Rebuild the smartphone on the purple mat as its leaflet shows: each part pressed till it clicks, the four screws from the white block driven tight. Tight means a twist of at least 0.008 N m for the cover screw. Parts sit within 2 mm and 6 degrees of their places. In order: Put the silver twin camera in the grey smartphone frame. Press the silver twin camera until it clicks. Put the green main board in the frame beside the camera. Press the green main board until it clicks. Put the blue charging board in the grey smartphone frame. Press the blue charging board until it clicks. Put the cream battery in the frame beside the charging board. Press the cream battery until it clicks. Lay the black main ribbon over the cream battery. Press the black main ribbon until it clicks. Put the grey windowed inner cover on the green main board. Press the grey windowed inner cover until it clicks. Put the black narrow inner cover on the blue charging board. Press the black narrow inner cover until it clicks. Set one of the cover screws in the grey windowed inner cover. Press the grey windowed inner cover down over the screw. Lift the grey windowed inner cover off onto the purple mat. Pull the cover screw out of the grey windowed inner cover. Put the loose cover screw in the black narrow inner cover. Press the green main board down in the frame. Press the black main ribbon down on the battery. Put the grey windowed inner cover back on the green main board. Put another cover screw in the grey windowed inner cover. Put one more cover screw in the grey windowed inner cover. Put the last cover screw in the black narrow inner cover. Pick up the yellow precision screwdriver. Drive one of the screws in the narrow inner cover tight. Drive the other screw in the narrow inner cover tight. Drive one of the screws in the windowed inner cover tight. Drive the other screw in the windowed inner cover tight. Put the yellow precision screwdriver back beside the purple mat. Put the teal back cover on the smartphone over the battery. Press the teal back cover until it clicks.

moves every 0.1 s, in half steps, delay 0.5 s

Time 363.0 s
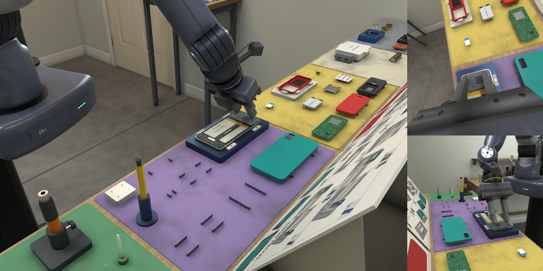C534 R525603434536583543577500436033e461482412

R497498499500500500496
hold
R497498499500500500496
hold
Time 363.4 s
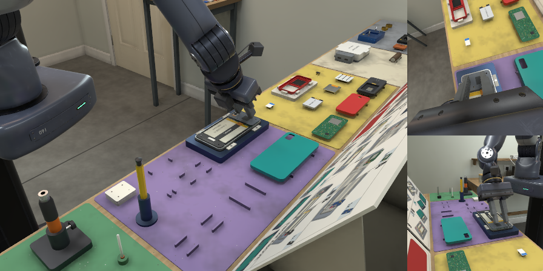C534 R525603434536583543577500436025e461482412

R499498498500500500497
hold
R498500501
R498502501
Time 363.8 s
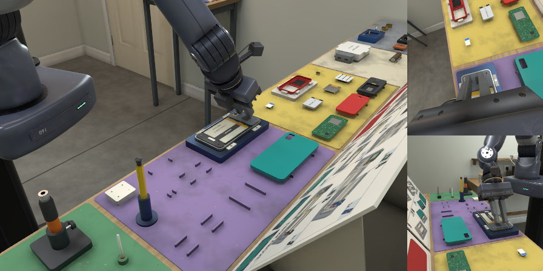C534 R525603434536583543577500436017e461482412

R497502499
R499504498
R497504499
R498502501
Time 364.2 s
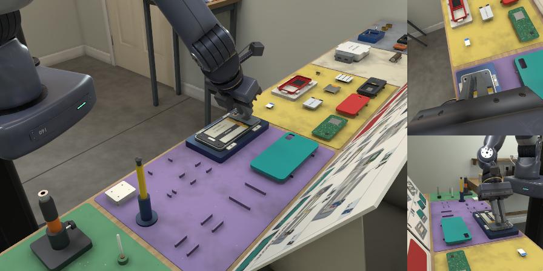C534 R525603434536583543577500436010e461482412

hold
hold
R497500499
R497500499
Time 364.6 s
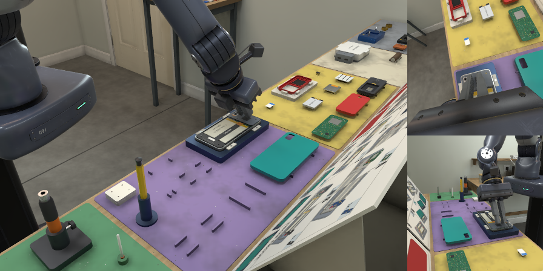C534 R525604434536583543577501436010e462482412

hold
hold
R497496499
R497492499500500500497
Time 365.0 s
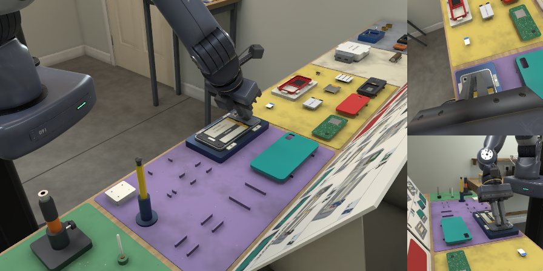C534 R525605434536583543577500436010e462483412

R496492501
R493494504
R490496509499500498497
R487496513
R484496516500500500500
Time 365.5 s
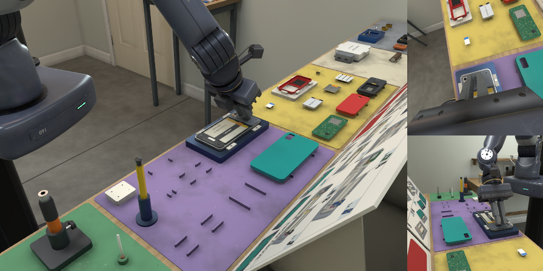C534 R525604434536583543577500436010e462483412

R486496515
R489496510
R492496507
hold
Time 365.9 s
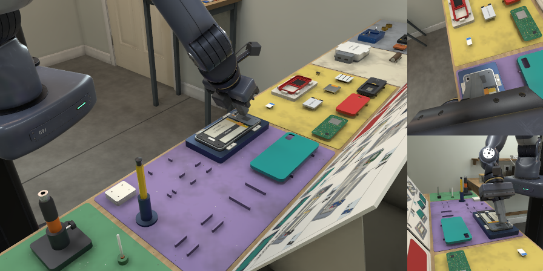C534 R523604436536583543577500436000e461481413

hold
hold
hold
hold
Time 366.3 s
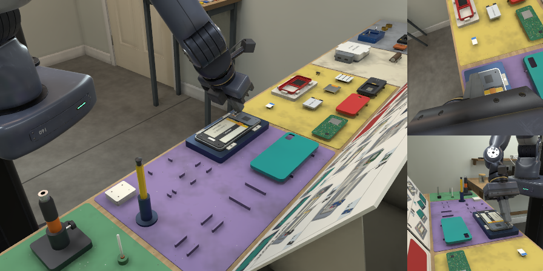C534 R521603438536583543577500436000e460480415

hold
hold
R497502499
R497504499
hold
R498500501
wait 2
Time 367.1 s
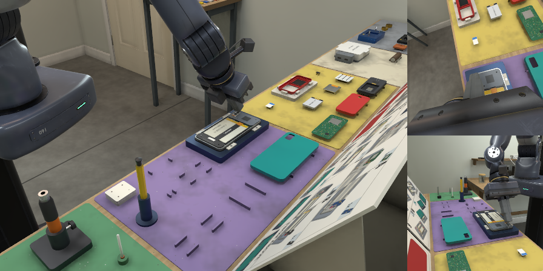C534 R521603439536583543577500436000e460480415

R497500499
hold
R497500499
hold
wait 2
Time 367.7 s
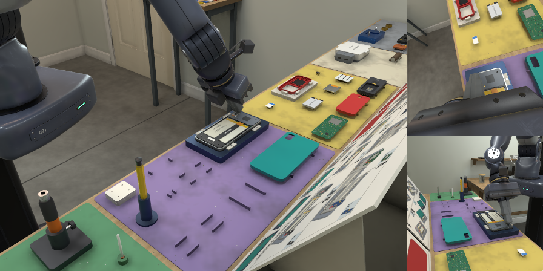C534 R521604439536583543577500436000e460480415

hold
R500500500
hold
R497500499
R497498499
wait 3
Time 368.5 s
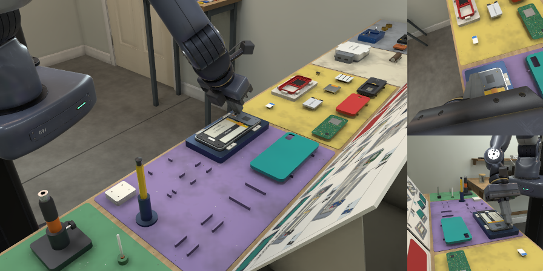C534 R521604439536583543577500436000e460481415

R497500499
hold
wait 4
R498500501
hold
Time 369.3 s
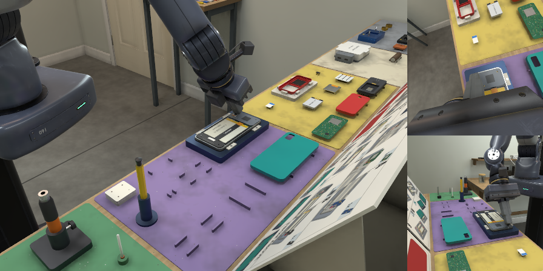C534 R521605439536583543577500436000e461481415

hold
R497500499
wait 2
R497498499
R497494499
R499490498
R499490498
hold
R498498501
hold
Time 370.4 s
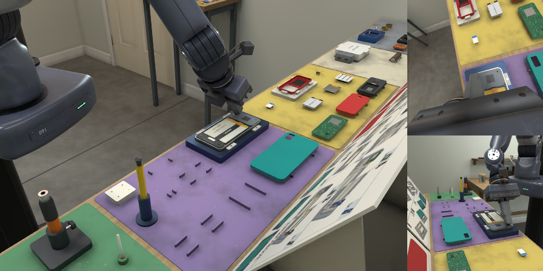C534 R521605439536583543577500436000e461481415

hold
R497494499
R497490497
R491488490495494497500
R482488478490484495510
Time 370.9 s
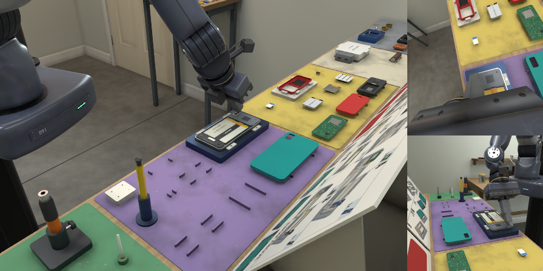C534 R521603439536583543577500436000e460480415

R465488457479468492500
R447488435469454489500
R434490421465448490500
R426494411464446493500
R425498407465448495500
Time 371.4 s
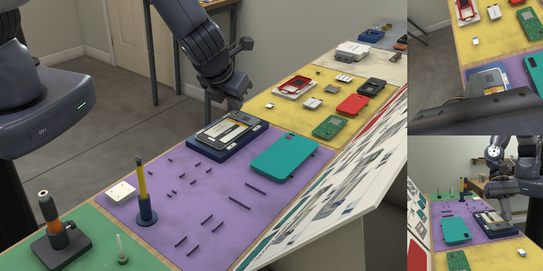C534 R520602438536583542578499437000e458479415

R424500405467452496500
R422502406470454499500
R423506407472454503500
R425508407474454504500
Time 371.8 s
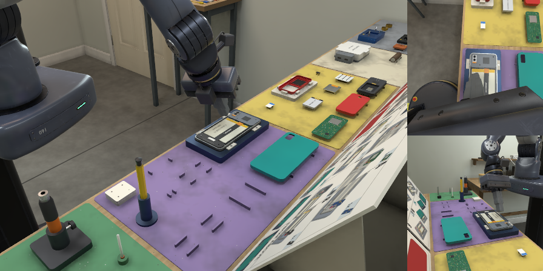C534 R510600425530589535592482466000e452473410

R425510407475452506500
R425512407476450510500
R425516407477446512500
R429520414478446511500
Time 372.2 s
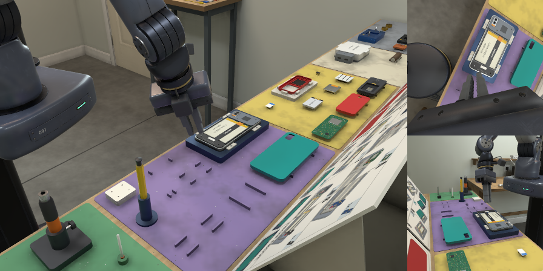C534 R494599405522595522597475508010e444468403

R439520425483448512500
R457516447487460511500
R475512470492476507500
R489506487495488504500
